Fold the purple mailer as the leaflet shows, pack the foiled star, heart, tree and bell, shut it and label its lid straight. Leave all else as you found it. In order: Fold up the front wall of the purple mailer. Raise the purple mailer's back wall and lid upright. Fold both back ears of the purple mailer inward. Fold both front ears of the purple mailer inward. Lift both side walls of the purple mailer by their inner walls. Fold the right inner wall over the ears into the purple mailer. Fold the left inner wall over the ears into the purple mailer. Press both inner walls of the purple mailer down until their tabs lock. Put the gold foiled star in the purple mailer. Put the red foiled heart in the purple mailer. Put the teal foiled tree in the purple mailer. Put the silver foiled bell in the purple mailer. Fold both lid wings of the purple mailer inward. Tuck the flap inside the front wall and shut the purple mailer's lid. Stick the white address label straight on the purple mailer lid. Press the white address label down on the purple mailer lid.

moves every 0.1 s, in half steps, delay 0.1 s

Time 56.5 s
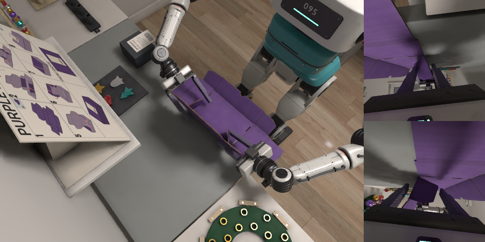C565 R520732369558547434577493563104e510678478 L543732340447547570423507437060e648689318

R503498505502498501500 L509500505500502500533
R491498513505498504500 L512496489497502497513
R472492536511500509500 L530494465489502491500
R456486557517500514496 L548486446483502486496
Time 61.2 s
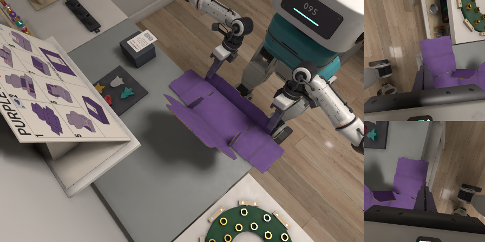C565 R531733411466593488565533568003e510679480 L588733349484594469426468441002e649691319

L498500499
hold
hold
R492494488509474502500 L487494491497528492500
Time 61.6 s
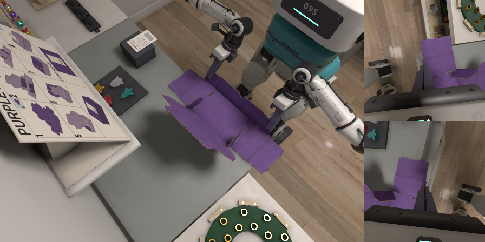C565 R531733411466593488565533568003e510679479 L588732349484594469426468441002e649691319

R484488476516448506500 L475486484493554484500
R482488469519438506500 L466488484493564481500e484458481
R486492467519438506500 L464492487493566481500e483444477
R490494465519436506500 L464494490494566482500e484448481
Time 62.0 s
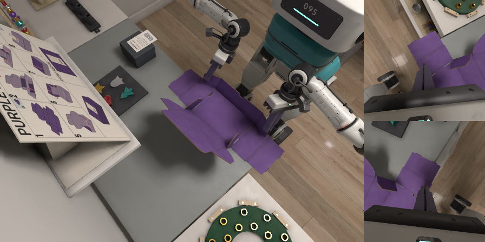C565 R527731406467594487535524590003e509675478 L582730346484594470406476475002e647685317

R496494465517436504500 L464496493495564485500e488464490
R499496465516436503500 L463496497495566485500
R500498466516436503500 L463498503496566486500
R503500466516436503500 L464500506498566487500
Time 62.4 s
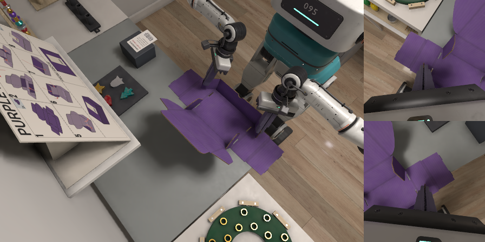C565 R526730398471595485488512599003e508670474 L574729345482595474404488524002e644676314

R507502467514436502500 L465502510498566487500
R510502469512436502500e499480483 L468502512496566489500
R515500470510436503500 L470500517497568492500
R518500473509436505500 L475500520495568493500
